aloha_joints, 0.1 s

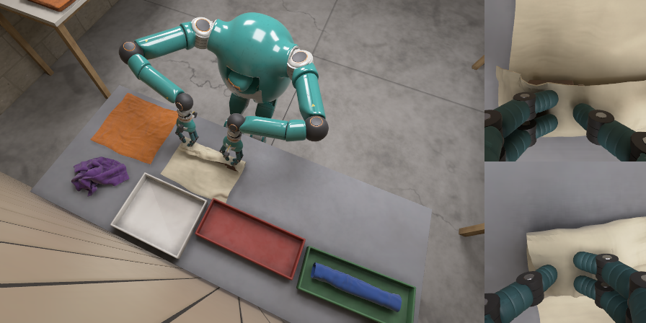R joints 108 64 -86 120 75 -74 -7, 488 -136 53, 26 1 -96, 0 100 1, 13, tips 0 -16 146, 12 15 147, -12 15 147. L joints 108 56 -83 116 -105 78 -5, 488 93 54, 26 0 -97, -2 -100 0, 12, tips 0 15 145, 12 -14 147, -12 -14 147. Torso joints 409. Base. Camera 929 320 1116, -39 -15 -91, -40 91 2
[1.880, 0.979, -1.451, 2.024, -1.827, 1.357, -0.081, 0.10, 0.000, 0.015, 0.145, 0.012, -0.014, 0.147, -0.012, -0.014, 0.147, 1.883, 1.113, -1.498, 2.088, 1.313, -1.292, -0.118, 0.11, 0.000, -0.016, 0.146, 0.012, 0.015, 0.147, -0.012, 0.015, 0.147, 0.409, 0.000, 0.000, 0.000]

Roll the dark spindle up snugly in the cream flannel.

[1.877, 0.979, -1.452, 2.018, -1.826, 1.354, -0.087, 0.13, 0.000, 0.016, 0.145, 0.012, -0.014, 0.147, -0.012, -0.021, 0.149, 1.882, 1.110, -1.500, 2.079, 1.314, -1.293, -0.124, 0.13, 0.000, -0.016, 0.145, 0.012, 0.021, 0.149, -0.012, 0.015, 0.147, 0.408, 0.000, 0.000, 0.000]
